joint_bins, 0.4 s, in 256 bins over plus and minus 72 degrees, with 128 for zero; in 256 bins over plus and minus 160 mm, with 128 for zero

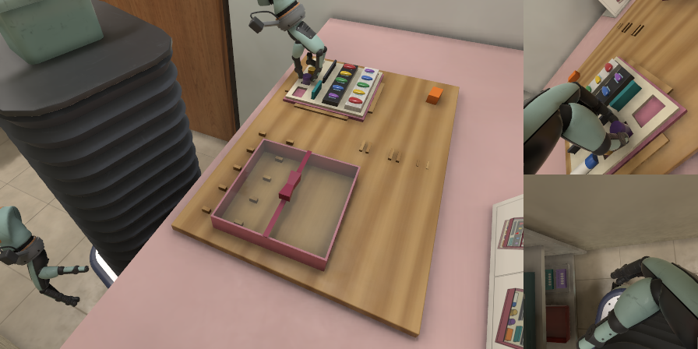R joints -27 13 -20 64 -142 1 -79, 135 -236 552, 67 57 -47, -5 -60 -80, 81, tips 13 -10 103, 18 89 104, 3 90 105. L joints -29 51 -3 131 34 -69 68, 275 385 847, 0 0 -100, -96 -29 0, 8, tips 13 -24 104, 13 -51 105, 6 -37 53. Torso joints 315. Base. Camera 661 -176 1255, -47 48 -74, 74 68 -2

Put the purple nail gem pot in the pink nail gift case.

128 128 128 128 128 128 128 255 128 128 128 128 128 128 128 128 128 128 128 128 128 128 128 128 33 127 136 129 127 122 130 128 128 128 128 128 128 128
